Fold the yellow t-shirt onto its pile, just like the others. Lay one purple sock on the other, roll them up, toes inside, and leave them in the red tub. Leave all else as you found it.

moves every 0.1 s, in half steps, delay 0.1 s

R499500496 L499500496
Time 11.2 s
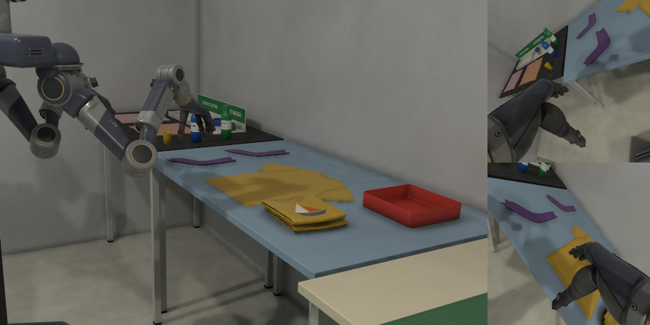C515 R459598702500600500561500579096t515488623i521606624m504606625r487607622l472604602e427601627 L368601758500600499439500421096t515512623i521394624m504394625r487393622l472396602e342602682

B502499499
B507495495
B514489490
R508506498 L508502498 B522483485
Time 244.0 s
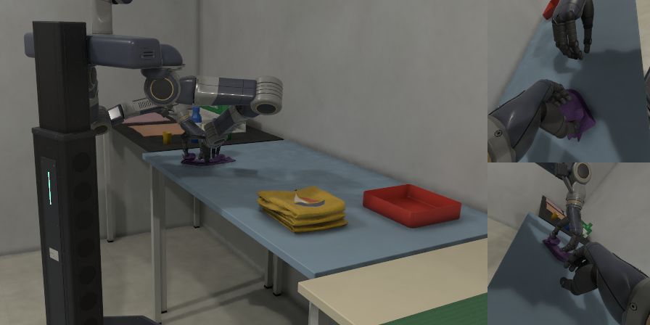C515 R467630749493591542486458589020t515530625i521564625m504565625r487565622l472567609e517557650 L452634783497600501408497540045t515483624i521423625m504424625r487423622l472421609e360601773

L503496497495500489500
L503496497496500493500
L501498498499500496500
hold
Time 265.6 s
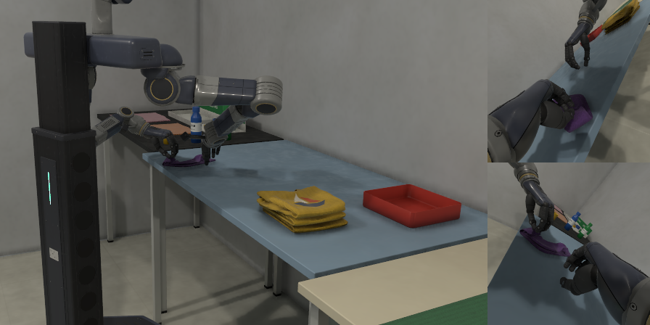C515 R467630749493591542486458589020t515530625i521564625m504565625r487565622l472567609e517557650 L430634776539592492410540518000t516456622i521442624m504442624r487444622l472442609e348625727

L505502496506500529500i500499501l500501500
L505502496506500529500t500504501i500499500
L505502496506500529500t500502501m500500501l500501500
L505502496506500529500t500502501l500501500
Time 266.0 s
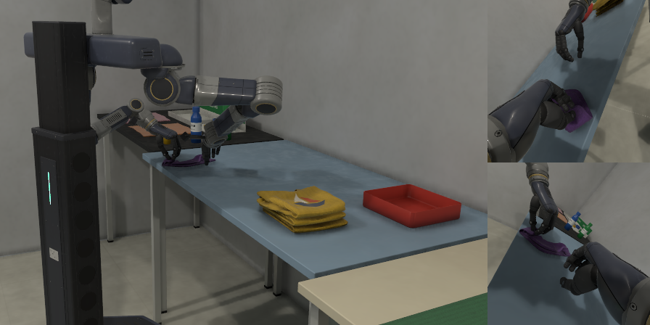C515 R467630749493591542486458589020t515530625i521564625m504565625r487565622l472567609e517557650 L430635776517599497403517519005t515461623i521441625m504442624r487445622l472443609e345622738

L505502496506500529500
L503502497506500528500r500501500
L501502498503500518500l500501500
L499500498
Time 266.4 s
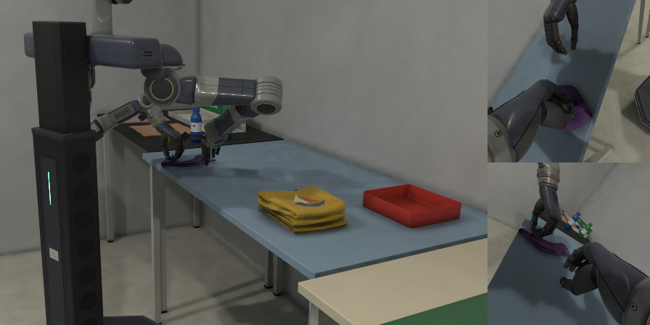C515 R467630749493591542486458589020t515530625i521564625m504565625r487565622l472567609e517557650 L431636776495600501402495519006t515463624i521441625m504442625r487446622l472444609e346617751

hold
hold
L496494501499500488500t500501500r500499500l500499500
L494490502498500478500t500504500i500498500m500497500r500495500l500495500
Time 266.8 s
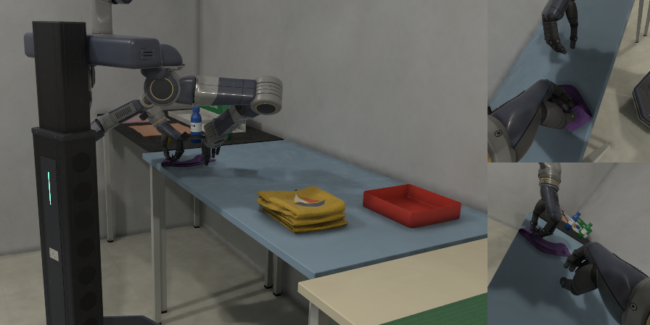C515 R467630749493591542486458589020t515530625i521564625m504565625r487565622l472567609e517557650 L431636775495600501402495519006t515463624i521441625m504442625r487446622l472445609e347617752

L494488500495500474500t500507500i500496500m500495500r500493499l500492500
L491488498494500472500t500507500i500495500m500494500r500490500l500491500e490516457
L492490500494500471500r500493500l500493500
L490492501494500471500
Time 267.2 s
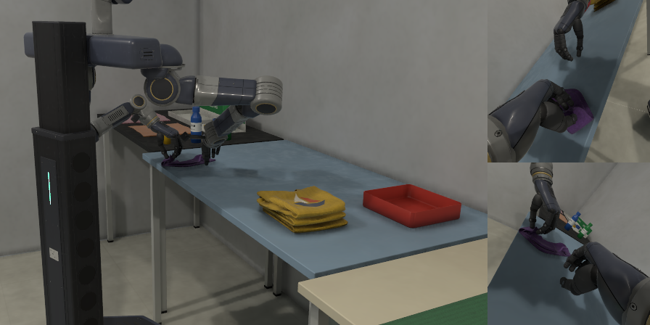C515 R467630749493591542486458589020t515530625i521564625m504565625r487565622l472567609e517557650 L430633776516599497403516519018t515469624i521437625m504437625r487438622l472436609e345620743

L490492501494500471500
L490492501494500471500
L488494501493500469500
L488494501493500469500
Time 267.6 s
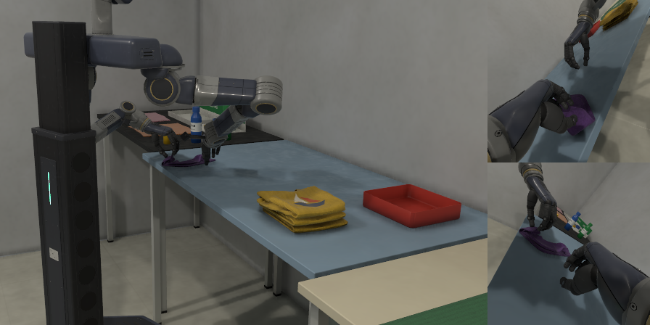C515 R467630749493591542486458589020t515530625i521564625m504565625r487565622l472567609e517557650 L429632776539592492410539518020t515471624i521435625m504436625r487435622l472433609e346624731

L492496500497500482500
hold
hold
L492496500502500516500t500505500i500495500m500495500r500495500l500495500
